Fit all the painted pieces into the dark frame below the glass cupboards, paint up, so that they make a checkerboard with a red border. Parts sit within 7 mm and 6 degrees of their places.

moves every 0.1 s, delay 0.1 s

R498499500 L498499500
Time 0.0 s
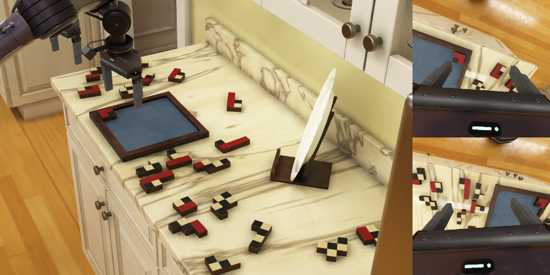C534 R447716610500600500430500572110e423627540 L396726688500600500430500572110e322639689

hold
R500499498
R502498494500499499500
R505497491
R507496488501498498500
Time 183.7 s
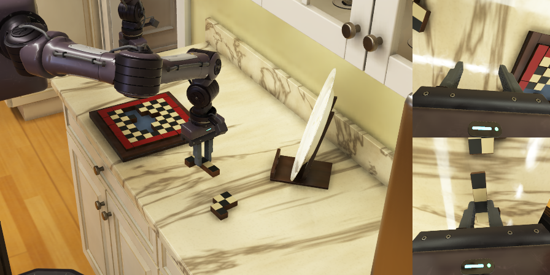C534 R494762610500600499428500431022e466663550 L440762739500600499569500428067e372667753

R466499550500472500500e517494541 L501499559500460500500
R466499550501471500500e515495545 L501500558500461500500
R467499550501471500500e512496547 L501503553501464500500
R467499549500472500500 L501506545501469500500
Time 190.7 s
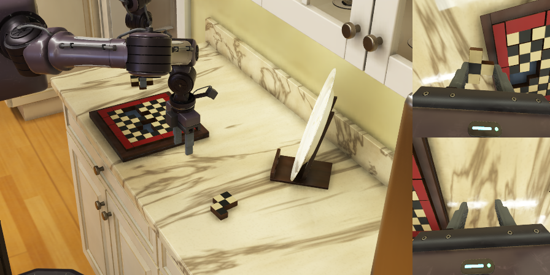C534 R488762616500600500553501415051e467660553 L449762708500600501502501400046e390663743

R530499450500498499500 L505500441500541500500
R529499451500498500503 L504499440500541500500
R529499451 L505499440499541500500
R528501453499499499503 L505500444499539500500
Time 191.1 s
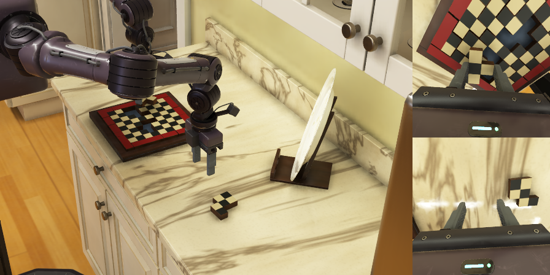C534 R502763593499600501555501417058e460663540 L452762681500600500442500419046e404662729

R525503458499498499500 L504501449500536500500
R517508470 L502504461500528499500
R508514485e503507503 L501510477499517499500
R502513495e504509504 L499511490499508500500e507505486
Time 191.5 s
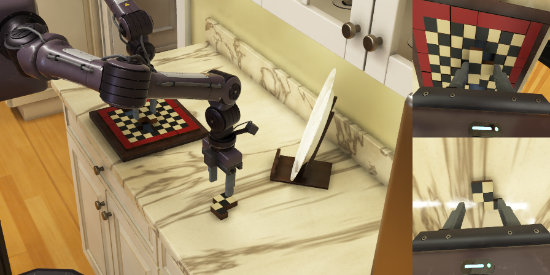C534 R510767579500600500557501418061e458665537 L454765663500600500413501450046e412662716

L499505498e504501492
hold
hold
hold
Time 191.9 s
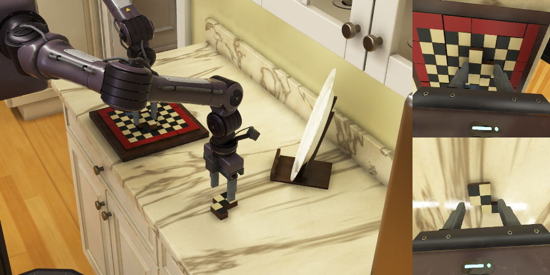C534 R511769579500600500557500418061e458666538 L454767663500600500412500452046e413662714

L498499500
hold
R498499502
hold
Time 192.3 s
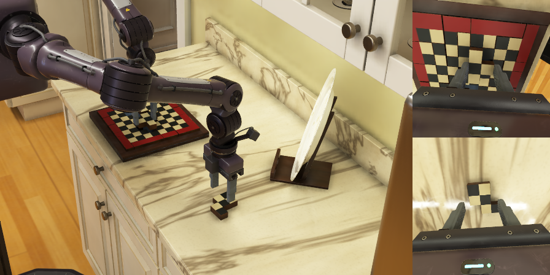C534 R511769579500600500557500418061e458666538 L454766663500600500412500452046e413662714

hold
hold
hold
L498501501
L498503502
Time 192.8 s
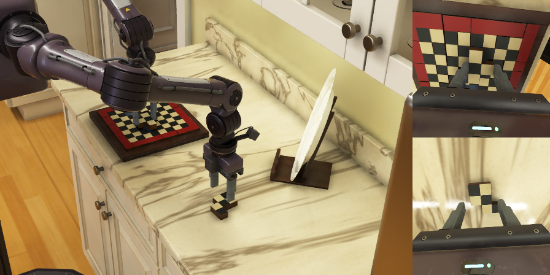C534 R510769580500600500557500418061e458666538 L454767663500600500412500452046e413662714

L498503502
L499502501
L499502500
L498502500
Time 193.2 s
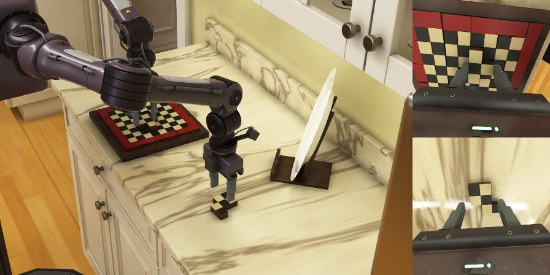C534 R511769580500600500557500418061e458666538 L454768663500600500412500452046e413663714

L498502500
L498503500
L498503500
R498499501 L499504501
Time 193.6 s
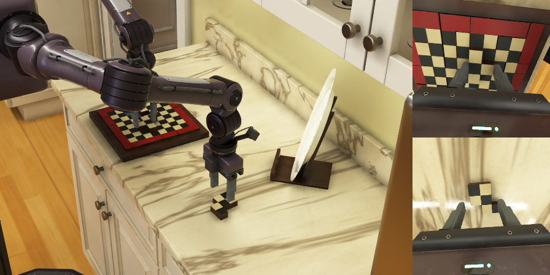C534 R510769580500600500557500418061e458666538 L454770663500600500412500452046e413664714

L499504501
L499504500
hold
hold
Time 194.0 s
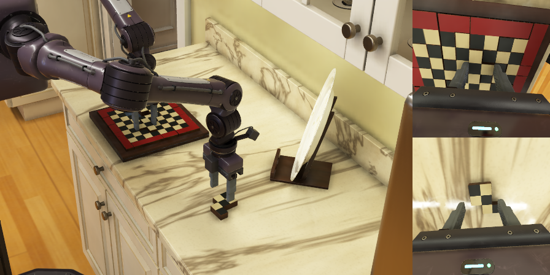C534 R510769580500600500557500418061e458666538 L454772663500600500412500452046e414665714

hold
L498499501
R498500500
R498507500
R498514500
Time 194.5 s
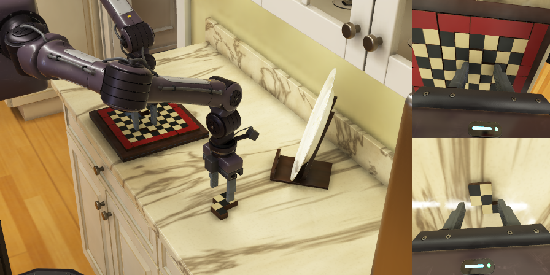C534 R510770580500600500557500418061e458666538 L454772663500600500412500452046e414665714

R498515500
R498513500500500500475 L499499500500500500510
R499507500 L498499500500500500507
hold
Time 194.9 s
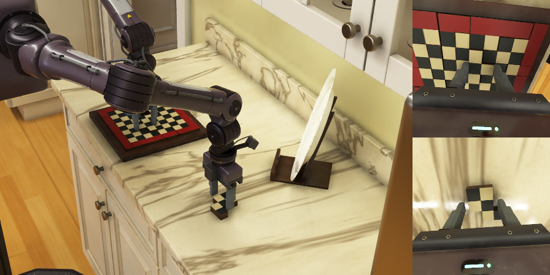C534 R510776579500600500557500418061e460668540 L454772663500600500412500452046e414665714

R498498501
hold
hold
R499497500 L499498501
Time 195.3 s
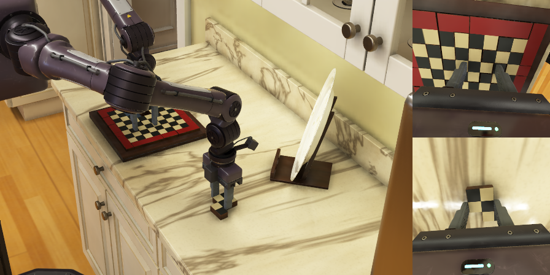C534 R510776580500600500557500418046e460668539 L454771663500600500412500452053e414665714

R499486500 L499487501
R497474502500499500500 L499477504
R492468510500496500500 L502478520
R485469521500492500500 L506485538
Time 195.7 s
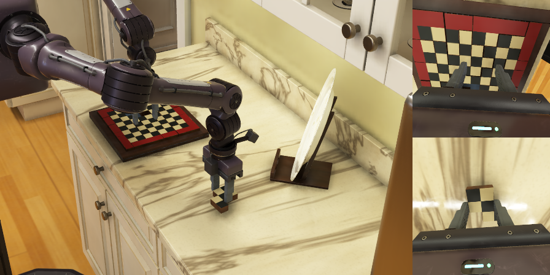C534 R509767581500600501559500419046e458666537 L455764666500600500412500452053e412661717

R476481535499487500500 L509492551
R470494547499482500500 L511497556
R467499551500480501500 L512500557
R467499550501480501500 L512500556
